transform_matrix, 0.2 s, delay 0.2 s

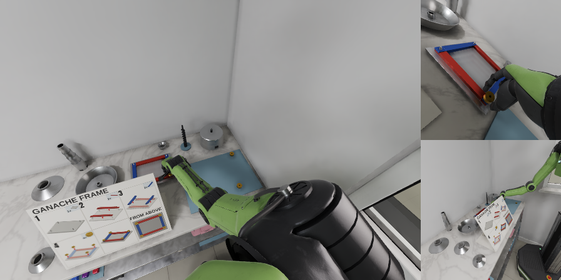R 618 -165 41, 0 0 -100, 100 -2 0, 7, tips -1 32 124, 32 62 126, 7 44 70, -10 41 63. Base. Head -38 48. Camera 112 -49 836, 53 -41 -74, -62 -79 0
matrix: 0.023 1.000 -0.001 0.618 1.000 -0.023 0.000 -0.165 0.000 -0.001 -1.000 0.041; gripper: 0.007; thumb: -0.001 0.032 0.124; index: 0.032 0.062 0.126; middle: 0.007 0.044 0.070; ring: -0.010 0.041 0.063
base: 0.000 0.000 0.000
head: -0.663 0.839

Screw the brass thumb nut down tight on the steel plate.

matrix: 0.022 1.000 -0.001 0.618 1.000 -0.022 0.001 -0.165 0.001 -0.001 -1.000 0.041; gripper: 0.000; thumb: 0.011 0.042 0.123; index: 0.024 0.051 0.123; ring: -0.010 0.041 0.062
